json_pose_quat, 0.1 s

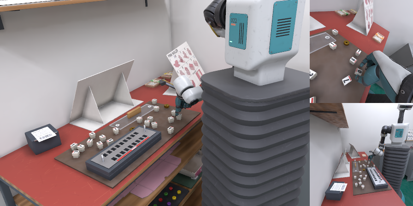R 109 -374 58, 17 -19 -97, -73 -69 0, 17, tips 15 24 124, 15 70 125, 6 43 74, -10 40 66, -22 39 59. Base. Camera 645 700 637, -33 -86 -40, -92 39 -7
{"arm": {"position": [0.109, -0.374, 0.058], "rotation": [0.052, 0.911, -0.392, 0.118], "gripper": 0.017, "thumb": [0.015, 0.024, 0.124], "index": [0.015, 0.070, 0.125], "middle": [0.006, 0.043, 0.074], "ring": [-0.010, 0.040, 0.066], "little": [-0.022, 0.039, 0.059]}, "base": [0.000, 0.000, 0.000]}

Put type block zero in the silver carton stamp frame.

{"arm": {"position": [0.108, -0.375, 0.042], "rotation": [0.051, 0.912, -0.390, 0.119], "gripper": 0.010, "thumb": [0.015, 0.029, 0.124], "index": [0.015, 0.062, 0.125], "ring": [-0.010, 0.040, 0.065], "little": [-0.021, 0.039, 0.059]}, "base": [0.000, 0.000, 0.001]}
